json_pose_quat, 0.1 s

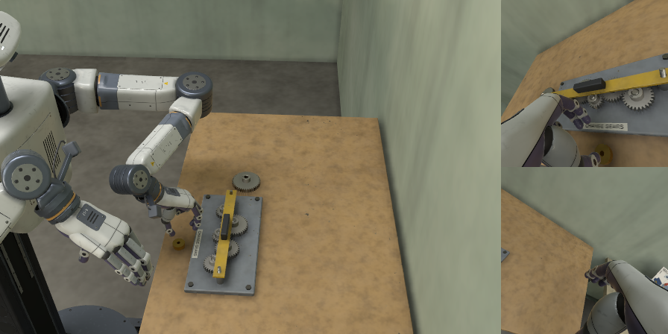R 455 -298 358, 0 0 -100, 100 0 0, 96, tips 15 -12 123, 21 106 124, 4 106 125, -13 107 122, -28 104 102. L 429 63 72, 0 0 -100, -75 -66 0, 43, tips 15 -17 124, 24 -76 126, 6 -76 125, -10 -40 66, -22 -39 59. Camera 840 -865 1105, -19 74 -64, 97 23 -1
{"right": {"position": [0.455, -0.298, 0.358], "rotation": [0.000, 0.707, 0.707, 0.000], "gripper": 0.096, "thumb": [0.015, -0.012, 0.123], "index": [0.021, 0.106, 0.124], "middle": [0.004, 0.106, 0.125], "ring": [-0.013, 0.107, 0.122], "little": [-0.028, 0.104, 0.102]}, "left": {"position": [0.429, 0.063, 0.072], "rotation": [0.001, 0.912, -0.411, 0.003], "gripper": 0.043, "thumb": [0.015, -0.017, 0.124], "index": [0.024, -0.076, 0.126], "middle": [0.006, -0.076, 0.125], "ring": [-0.010, -0.040, 0.066], "little": [-0.022, -0.039, 0.059]}}

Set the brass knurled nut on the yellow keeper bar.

{"left": {"position": [0.415, 0.059, 0.055], "rotation": [-0.003, 0.927, -0.374, 0.001], "thumb": [0.015, -0.018, 0.124], "middle": [0.006, -0.075, 0.125], "ring": [-0.010, -0.040, 0.065], "little": [-0.021, -0.039, 0.059]}}
